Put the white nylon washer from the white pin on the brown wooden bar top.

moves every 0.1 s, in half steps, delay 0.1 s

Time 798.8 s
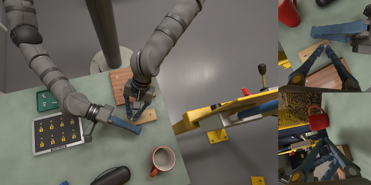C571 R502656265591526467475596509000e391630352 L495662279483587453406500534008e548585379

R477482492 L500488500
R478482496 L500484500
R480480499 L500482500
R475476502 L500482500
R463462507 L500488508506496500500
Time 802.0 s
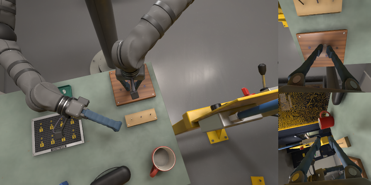C571 R483641267591527467475596509030e369626351 L494661313500600500400500499014e543572376

L540416521500500500540
L560420532500500500540
L567432536502500501540
L564448533502500501540
L547464525502500501540
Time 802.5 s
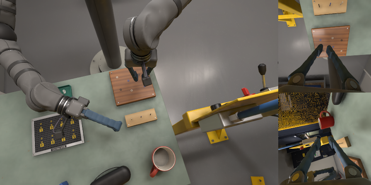C571 R483641267591526467475596509030e369626351 L503646318500600499400500499014e552563382

L535476517500500500540
L518488511500500500525
hold
hold
L500500500
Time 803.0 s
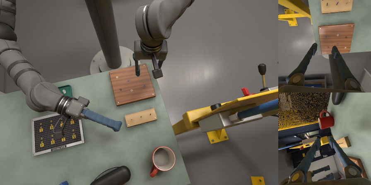C571 R483641267591527467475596509030e369626351 L509642321500600499400500499060e558560387

hold
hold
hold
hold
hold
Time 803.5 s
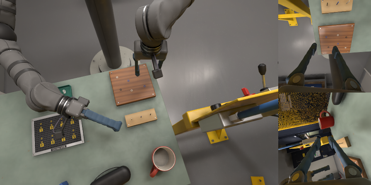C571 R483641267591527467475596509030e369626351 L509642321500600499400500499060e558560387

hold
hold
hold
hold
hold
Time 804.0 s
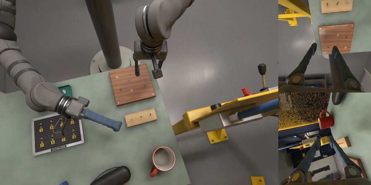C571 R483641267591527467475596509030e369626351 L509642321500600499400500499060e558560387

done
